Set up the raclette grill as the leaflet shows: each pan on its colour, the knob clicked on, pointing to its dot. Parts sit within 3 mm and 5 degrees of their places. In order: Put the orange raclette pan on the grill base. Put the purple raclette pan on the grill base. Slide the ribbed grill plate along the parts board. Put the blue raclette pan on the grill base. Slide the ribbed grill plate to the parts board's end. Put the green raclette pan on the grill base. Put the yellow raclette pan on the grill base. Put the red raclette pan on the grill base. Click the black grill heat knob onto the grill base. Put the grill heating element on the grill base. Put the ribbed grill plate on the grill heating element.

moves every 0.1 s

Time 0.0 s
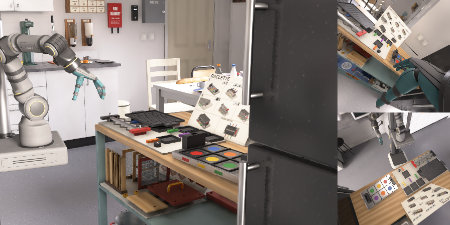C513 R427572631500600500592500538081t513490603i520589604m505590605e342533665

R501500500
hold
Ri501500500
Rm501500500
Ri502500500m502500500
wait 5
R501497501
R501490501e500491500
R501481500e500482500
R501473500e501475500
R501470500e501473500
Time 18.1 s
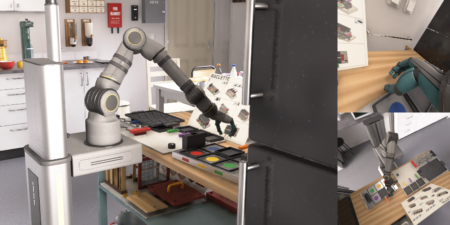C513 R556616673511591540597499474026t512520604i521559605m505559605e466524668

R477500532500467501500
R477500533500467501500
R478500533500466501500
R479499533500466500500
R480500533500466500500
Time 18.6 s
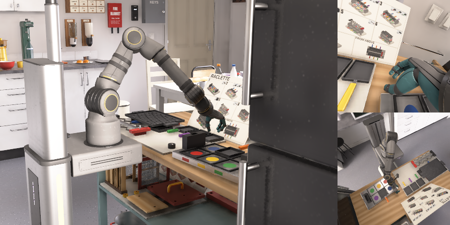C513 R545616687491591540597500523026t512520604i521559605m505559605e465524667

R481500532499467500500
R482500532499467500500
R482500532500467500500
R483500531500467500500
R484500530500467500500
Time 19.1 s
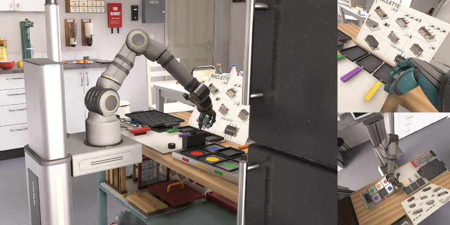C513 R536616700474592530575499566026t512520604i521559605m505559605e469527669

R485499529500467500500
R486499527500467500500e513516513
R486500526500467500500
R487500525500467500500
R487500523500467500500
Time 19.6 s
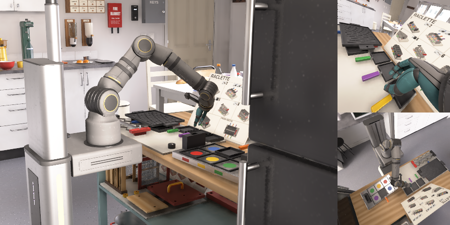C513 R529616711464592514535500594026t512520604i521559605m505559605e474533674

R488500521500467500500
R488500519500467500500
R489500518500467500500
R489499516500467499500
R490500514501467499500
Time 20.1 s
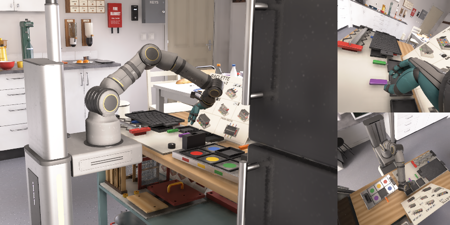C513 R524616719462592494486500599026t512520604i521559605m505559605e479541679

R491503512501468500500
R492507510500471500500e510528513
R493514508500476500500
R495520506500482500500
R497518503500488500500
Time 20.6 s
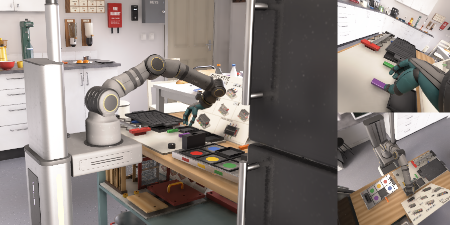C513 R520620723468593480448500586026t512520604i521559605m505559605e483552683

R499513501
hold
R500503500501499500500
hold
hold
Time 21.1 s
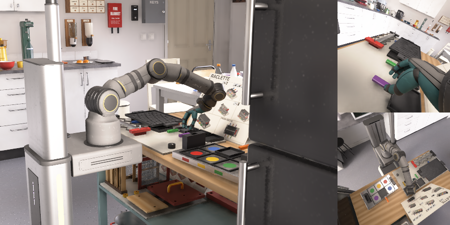C513 R520624723469593479443500582026t512520604i521559605m505559605e484556684

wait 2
R500499499
R500501499
R500505499499500500500
R501510499
R501514499
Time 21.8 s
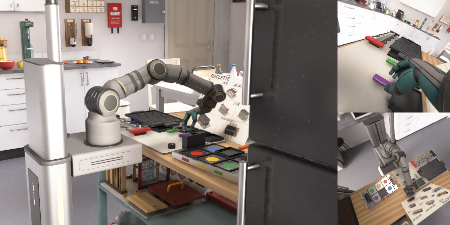C513 R520626723469593478443500582026t512520604i521559605m505559605e484556684

R501515499500501499500t500505500i499495500m500495500
R500514499
R500510500t500505500i500495500m500495500
R500507500500500500500t500504500i500495500m500495500
Rt500504500i500496500m500496500
